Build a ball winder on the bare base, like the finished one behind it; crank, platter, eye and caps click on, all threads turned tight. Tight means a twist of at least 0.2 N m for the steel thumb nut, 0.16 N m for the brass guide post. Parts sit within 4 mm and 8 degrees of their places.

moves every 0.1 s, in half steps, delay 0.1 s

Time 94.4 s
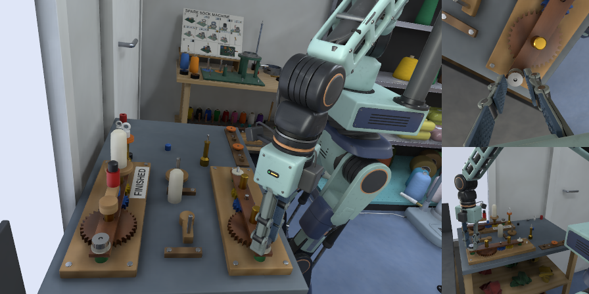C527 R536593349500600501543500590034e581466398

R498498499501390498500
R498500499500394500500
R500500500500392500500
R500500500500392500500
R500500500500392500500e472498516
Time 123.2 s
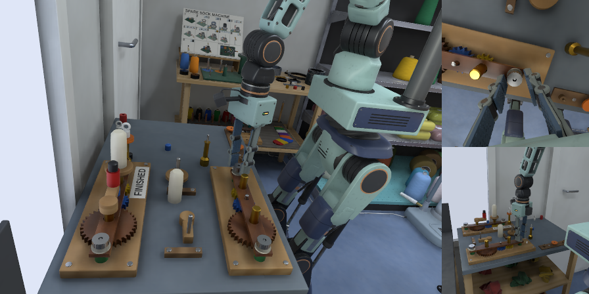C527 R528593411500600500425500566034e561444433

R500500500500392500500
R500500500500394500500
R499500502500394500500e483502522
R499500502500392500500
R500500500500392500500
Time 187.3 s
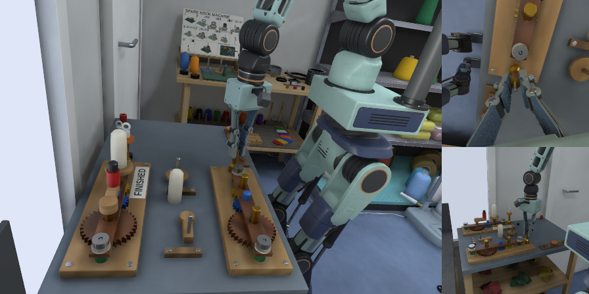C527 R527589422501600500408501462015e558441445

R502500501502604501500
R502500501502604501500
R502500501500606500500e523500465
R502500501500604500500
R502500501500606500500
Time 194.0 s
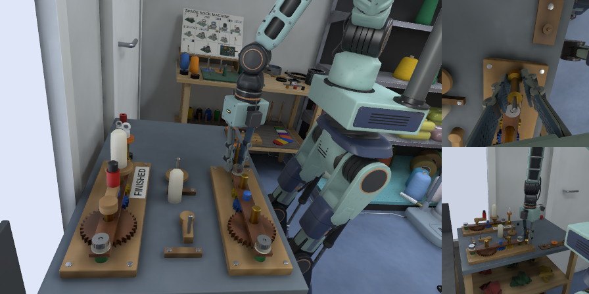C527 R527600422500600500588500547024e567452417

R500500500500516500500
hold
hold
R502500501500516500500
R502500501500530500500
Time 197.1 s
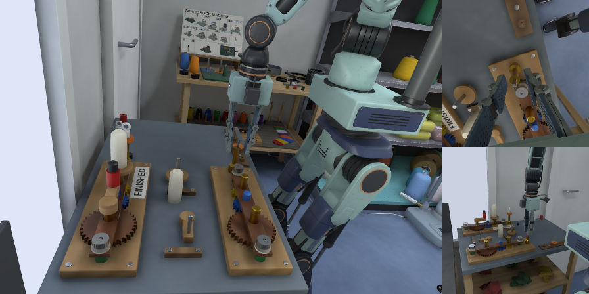C527 R527582423500600500600500508035e582442419

R510496584501466498500
R511500582501464498514
R512502580500464500500
R512504580500464500500
R511514582503464499500
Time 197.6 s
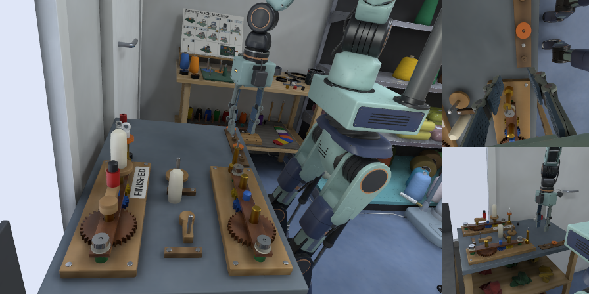C527 R530581445500600500592500540049e575436435

R509528577503466499500
R509552561500474500500
R507572541500482500500
R503568520
R501552505
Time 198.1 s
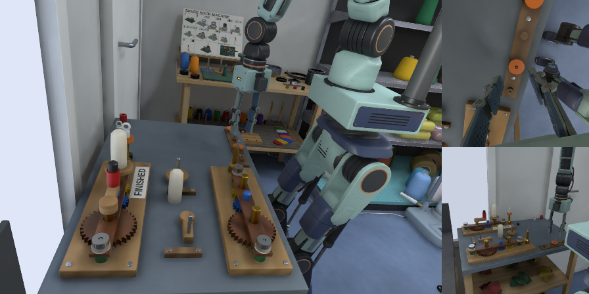C527 R533593461501600500579499561049e556441447

R500526500
R500506500500500500500
hold
hold
R500510500
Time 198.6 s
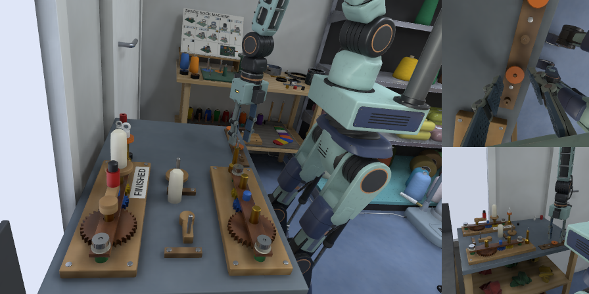C527 R533598461501600501579499561049e553443449

R500518500
R498518499
R500514500
R500508500
hold
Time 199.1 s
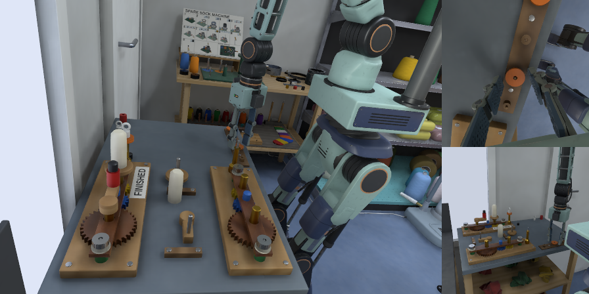C527 R533602461501600501579499561049e548446452

hold
R500500500499500502474
hold
R500500500500500500500
hold
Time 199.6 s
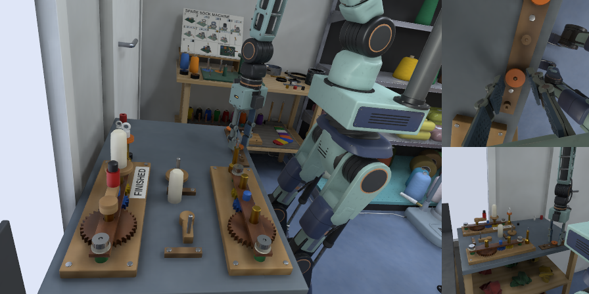C527 R533602461500600500579500561034e548446453

R500500500
hold
hold
hold
R500470500
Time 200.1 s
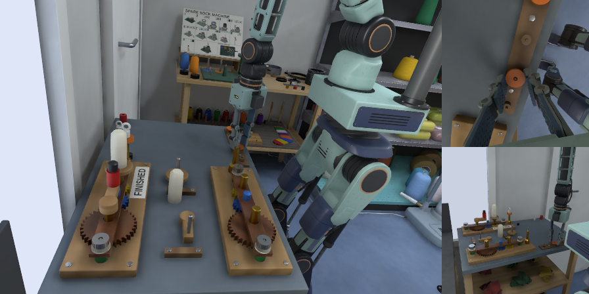C527 R533602461501600500579499561033e548446453

R499438497
R498414483
R496408468
R494414446
R491430428
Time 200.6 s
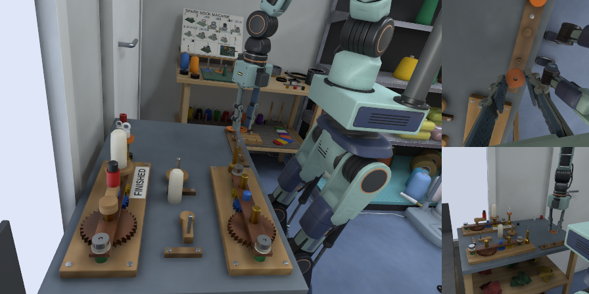C527 R532581454500600500579500561033e573434441

R485452409e561494457
R483470396e542508450
R485488397
R487498403
R490508425
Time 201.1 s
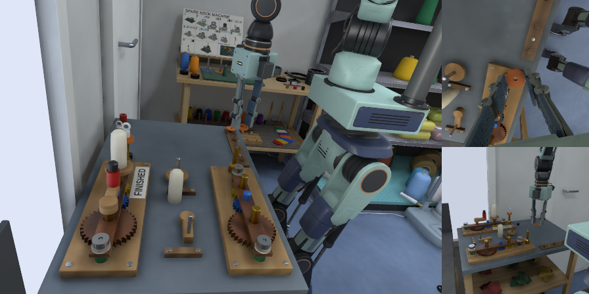C527 R528574429500600501579499561033e583436428

R493514452
R497510477
hold
hold
hold
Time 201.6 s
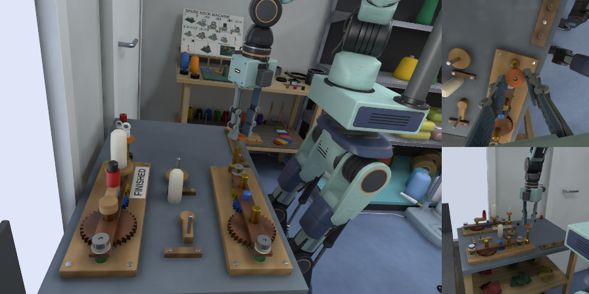C527 R527575422500600500579500561033e583438425

hold
R500504500
R499506502
R499508502
R500510500
R500512500
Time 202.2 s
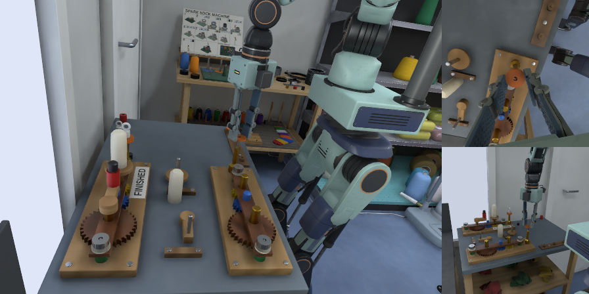C527 R527577422500600500579499561033e582439424

R500510500
R500510500
R500510500
R500510500
R500510500
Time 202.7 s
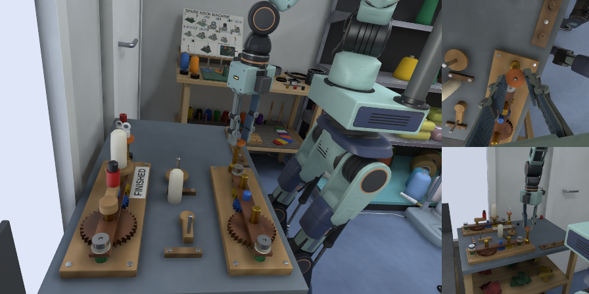C527 R527580422500600500579499561033e580440423

R500510500
R500510500
R500510500
R500508500
R500506500
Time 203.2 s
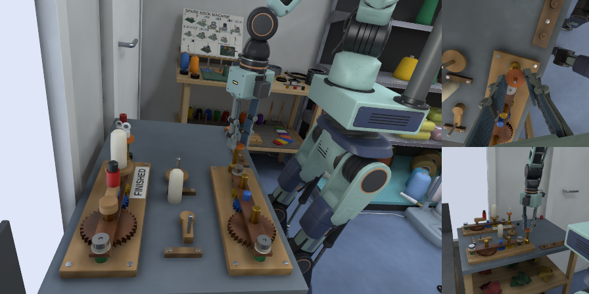C527 R527583422500600500579499561033e578442422

R500502500
hold
hold
R500500500500500500512
hold
hold
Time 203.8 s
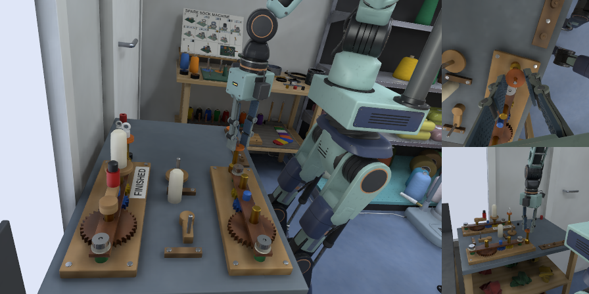C527 R527583422500600500579500561040e578442422

hold
hold
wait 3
R500474509500496500500
R501452523500490500500
R502460554500480500500
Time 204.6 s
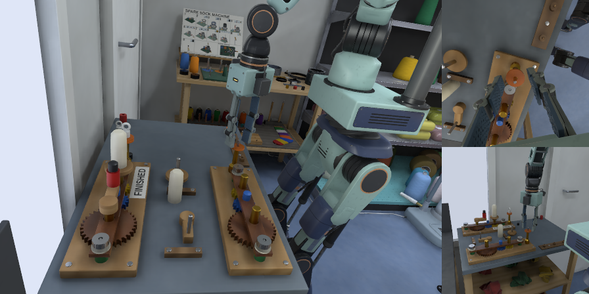C527 R527578425500600500577500564046e580438426

R501480583501470498500
R500492597501464498500
R502498598500462500503
R502502598500462500500e478488550
R500504597500464500500
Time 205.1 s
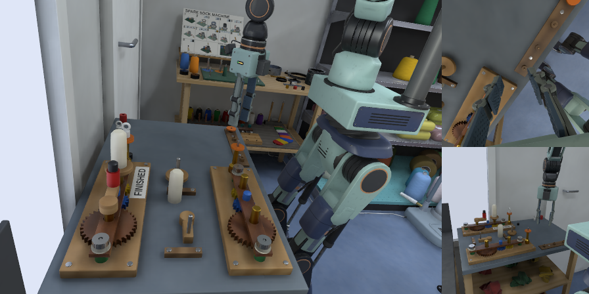C527 R527575450500600499552500585049e576432442

R501506595503464499500
R502510598503462499500
R502516598502462501500
R501522595500464500500
R503532596501464498500
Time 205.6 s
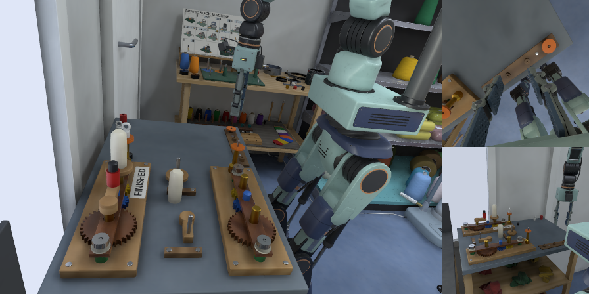C527 R528579476501600499519501598049e567432457

R501544591502466501500
R501562579502470501500
R500572560502478501500
R501568535500486500500
R501552514
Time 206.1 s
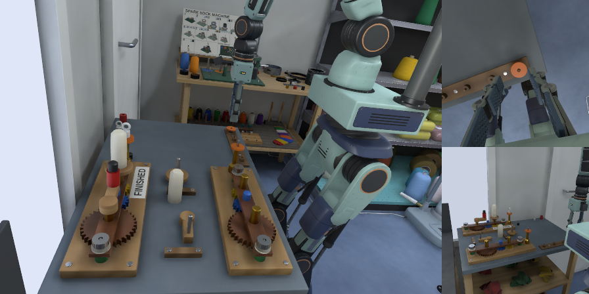C527 R528595494501600499495501600049e550442475

R501526503
R500506500502500501500
hold
R500500500
R500502500
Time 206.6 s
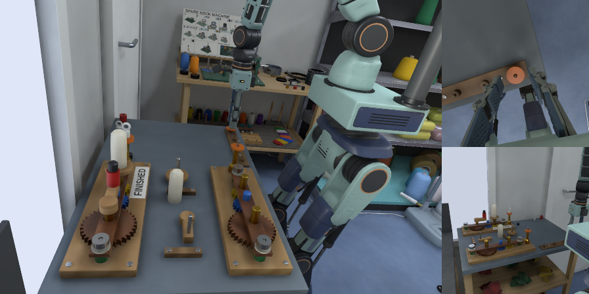C527 R528598494501600500495500600049e548444477

R502510501
R502516501
R500518500
R499514497
R500508500
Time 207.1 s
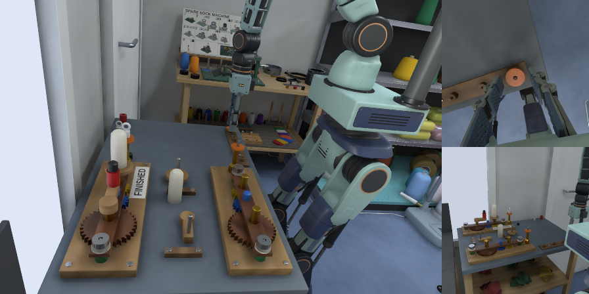C527 R528602494501600500495500600049e545447480

hold
hold
R500500500500500500474
hold
hold
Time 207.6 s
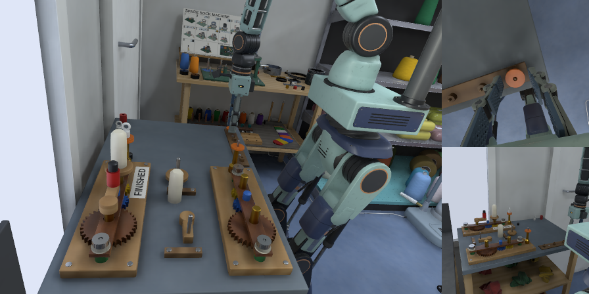C527 R528602494501600500495500600043e545447480

hold
hold
hold
hold
hold
R501472498
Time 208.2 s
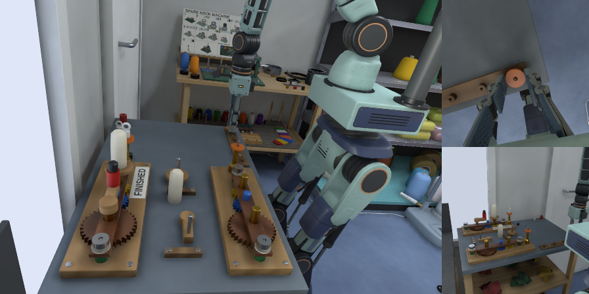C527 R528602494501600500495500600034e545447480

R499442493
R500424479
R499418461
R498426439e570456422
R498440423e563468430
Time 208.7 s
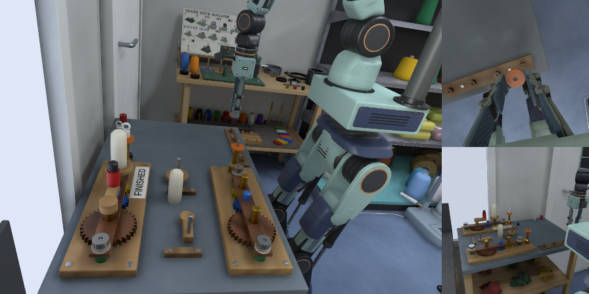C527 R528583486500600500495500600034e561435464

R498456411
R498466402
R497476400
R497484400
R498490398
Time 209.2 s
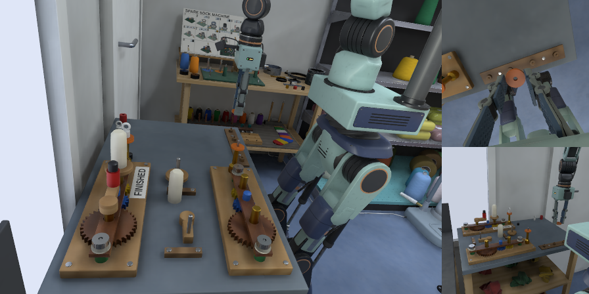C527 R527574460501600501495499600034e574430451

R498494398
R498498398
R497498397e515510453
R499500405
R499502412
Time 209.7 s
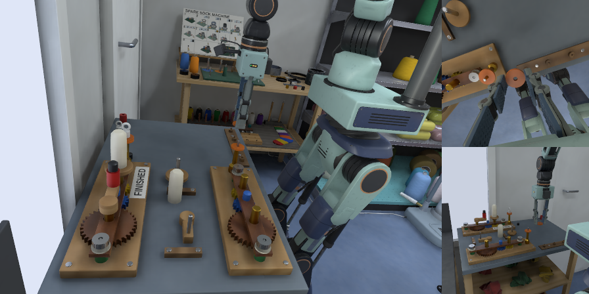C527 R527574432501600501495499600034e578433438

R500508436
R498514460
R499510481
hold
hold
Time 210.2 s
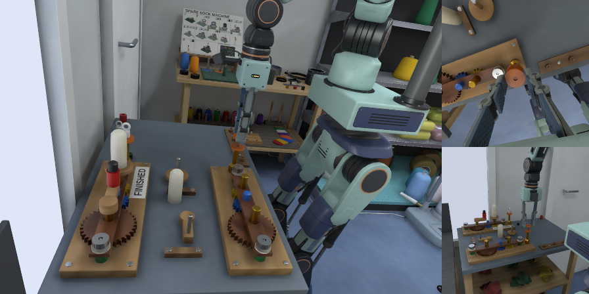C527 R527576422501600501495499600034e578435433

R499500502
hold
hold
R500502500
R500504500
R500506500
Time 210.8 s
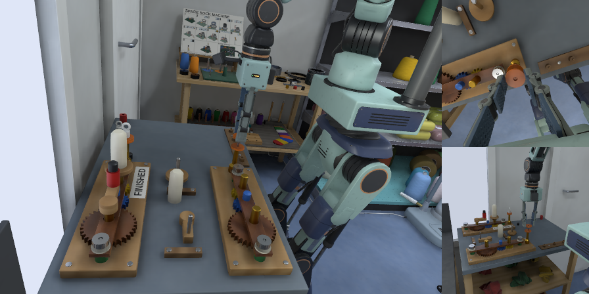C527 R527576422501600500495500600034e577436433

R500508500
R500510500
R500512500
R500510500
R500510500
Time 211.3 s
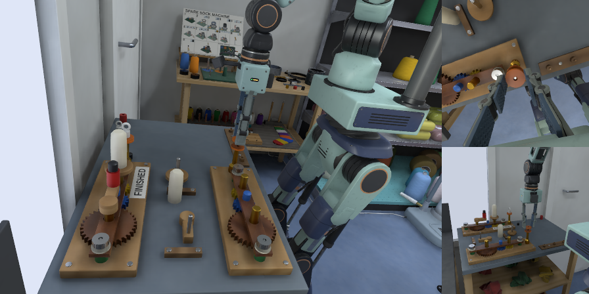C527 R527579422501600501495500600034e576437432

R500510500
R500510500
R500510500
R500510500
R500508500
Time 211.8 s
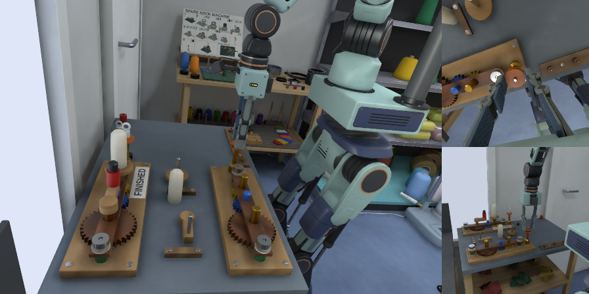C527 R527581422501600501495500600034e574438431

hold
hold
R500502500500500500511
hold
hold
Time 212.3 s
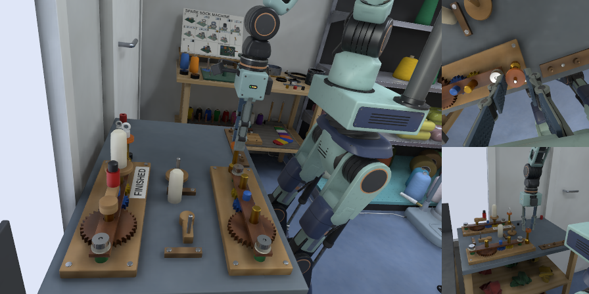C527 R527582422501600500495500600041e573439431

hold
hold
hold
R490478506
R473460515
R445468528499498502500
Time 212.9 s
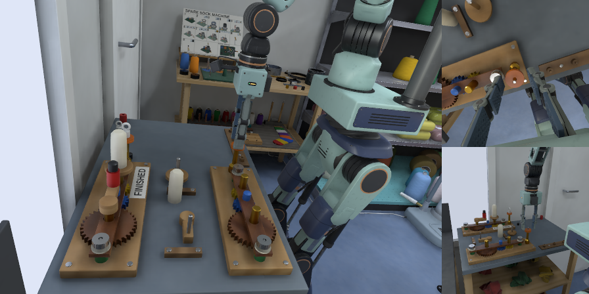C527 R524578424501600500495500600046e575437433

R421486542500496500497
R408496549500496500500
R407500550500496500493
R407500550e441532506
R407500550502496501493
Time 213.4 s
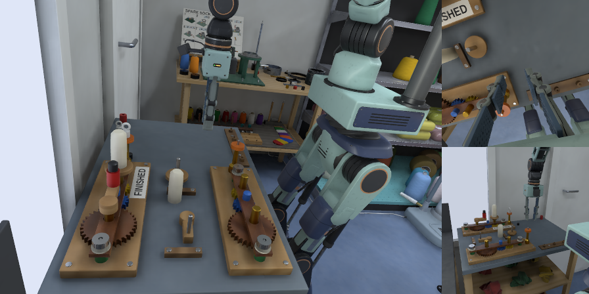C527 R500576436501600500491500600037e560443436

R408502549
R410502550499496502493
R407504550499496502500
R408506549501496503495
R410506548501496503500
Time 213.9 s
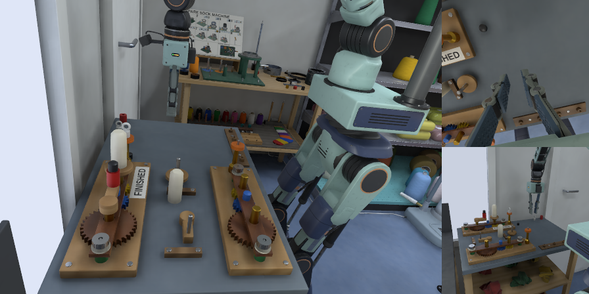C527 R474577450501600500487500599020e544454442

R410508548499496502500
R410514548
R411518546499498502500
R411524546501496503500
R412534544501496503500
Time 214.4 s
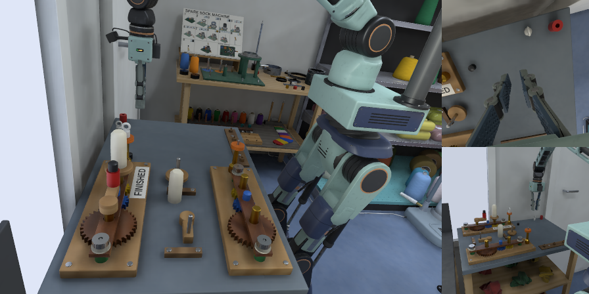C527 R449581463501600500484500599020e527474453

R425548538
R438556532499498502500
R461554519
R482546508501498503500
R493526501
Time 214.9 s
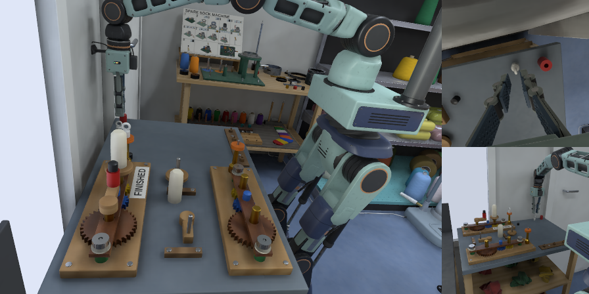C527 R436595471502600500482500598020e518499463

hold
hold
hold
R498500499
R498508499
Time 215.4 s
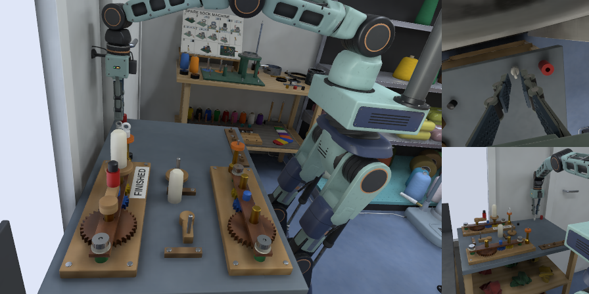C527 R435596470501600500482500598020e518499462

R500524500
R500534500
R500532500
R500522500
hold
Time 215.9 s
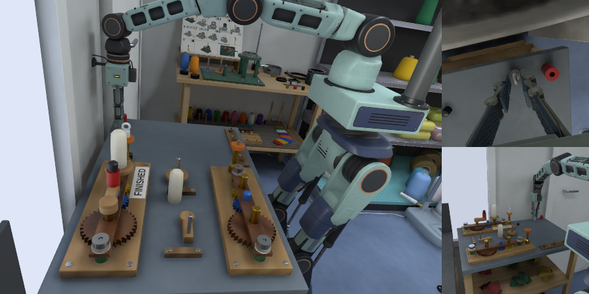C527 R435603470501600500482500598020e518504463

R500502500
R500500500500500500480
hold
hold
hold
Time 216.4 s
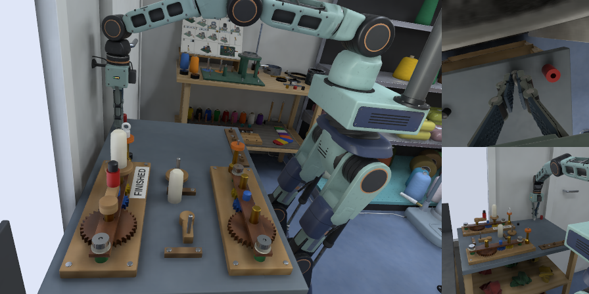C527 R435603470501600500482500598005e518504463

hold
hold
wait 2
R503470499
R506438497
R523414488e520414470
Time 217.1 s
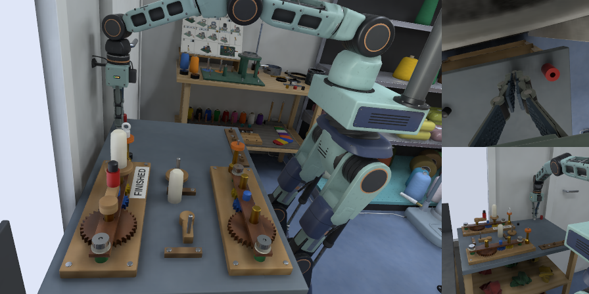C527 R435599470500600500482500598004e519498462

R542410478
R561418466500502500500
R576436460
R586450455
R590460452
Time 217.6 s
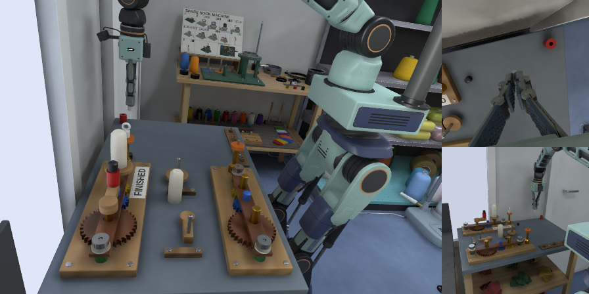C527 R451578462499600500483500598004e532467450

R592470451502502497500
R595478451
R593484450499502497500
R593488450e564448472
R596492449
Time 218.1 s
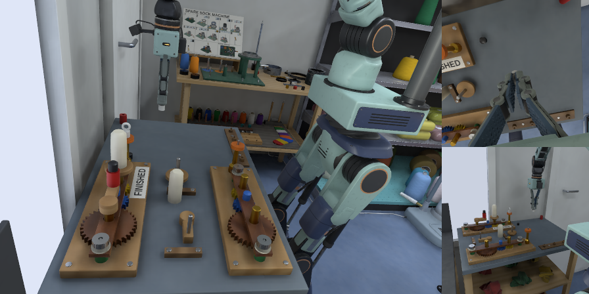C527 R477571448500600500484500599004e550448442

R596494449501502498500
R597496447
R594498448
R593500450499502497500
R596500449
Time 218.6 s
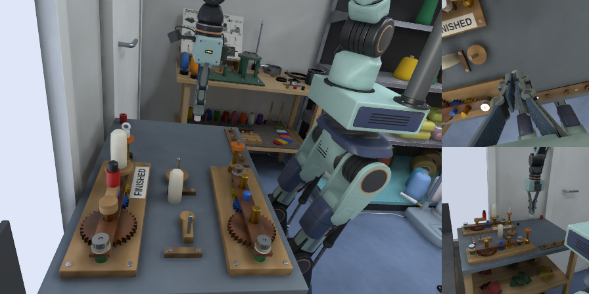C527 R503570434500600500485500599004e568437438

R592500451
R587500453500502500500
R564506465
R542514478
R519512490
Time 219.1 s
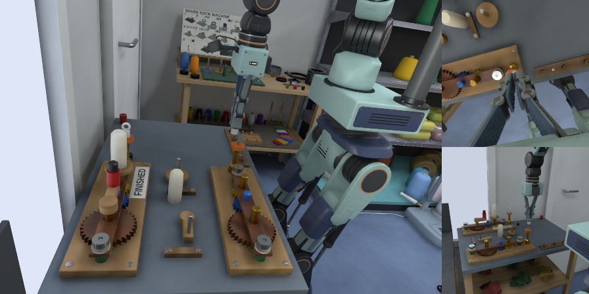C527 R525571423499600500486499599004e580433437

hold
R500500500
hold
hold
R500502500
R500506500
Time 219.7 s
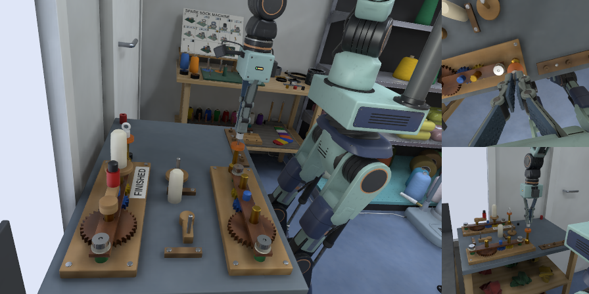C527 R527572422500600500487500599004e579433437

R500508500
R500508500
R498508499
R498508499
R500508500
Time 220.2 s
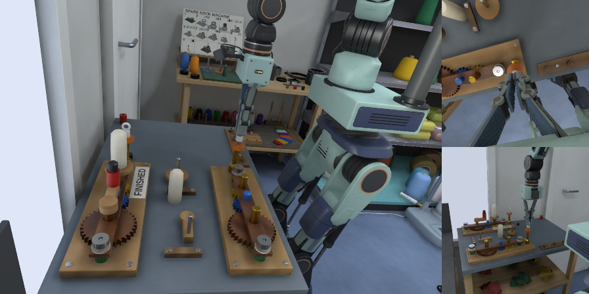C527 R526574422500600500487500599004e578434435

R500508500
R500508500
R500508500
hold
hold
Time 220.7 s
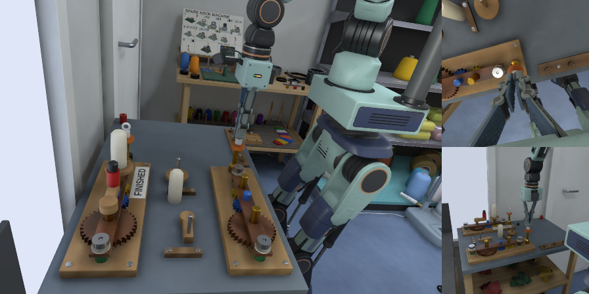C527 R526576422500600500487500599004e577435435

hold
R500504500
R500510500501500498500
R500512500
R500516500e493510489
Re494508490
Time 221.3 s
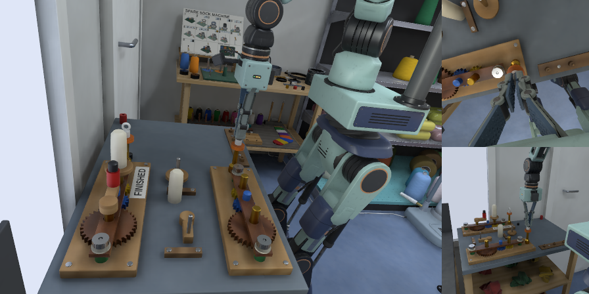C527 R526576422501600500487500599004e576435434

R501516498
hold
hold
R500506500
R500498500
R500496500
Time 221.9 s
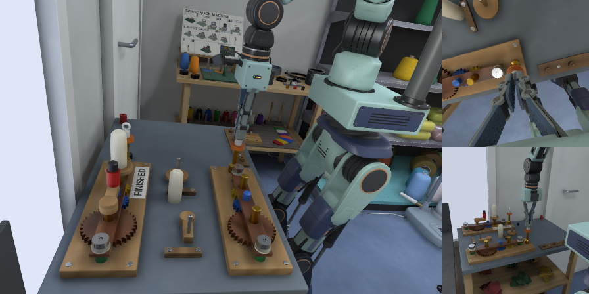C527 R526576422501600501487499599004e577435434

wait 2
R500498500
R500500500498500499510
hold
R501500498500500500500
hold
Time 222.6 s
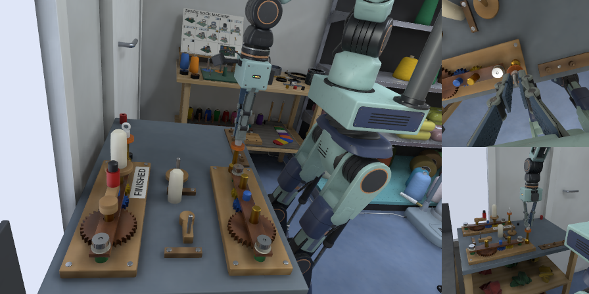C527 R526576422501600500487500599016e576435434

hold
hold
R498470499500502500500
R497444494500508500500
R489452480500520500500
